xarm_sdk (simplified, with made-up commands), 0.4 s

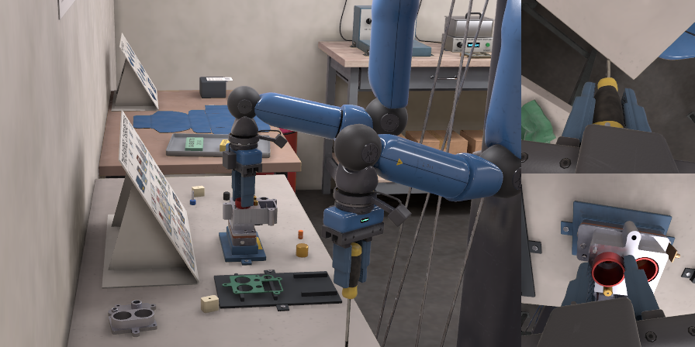R 362 -336 132, 0 0 -100, 2 -100 0, 35. L 420 216 177, 0 0 -100, -98 -20 0, 29. Base. Camera 1120 1278 746, -42 -86 -30, -90 44 2
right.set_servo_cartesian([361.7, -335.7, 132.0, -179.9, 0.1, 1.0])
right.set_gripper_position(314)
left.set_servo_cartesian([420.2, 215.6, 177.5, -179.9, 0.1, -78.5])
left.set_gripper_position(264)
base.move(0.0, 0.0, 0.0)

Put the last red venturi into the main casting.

right.set_servo_cartesian([361.7, -335.6, 125.1, -180.0, 0.1, 1.0])
right.set_gripper_position(449)
left.set_servo_cartesian([420.4, 215.7, 177.6, -179.9, 0.1, -78.5])
left.set_gripper_position(0)
base.move(0.1, 0.1, 0.0)
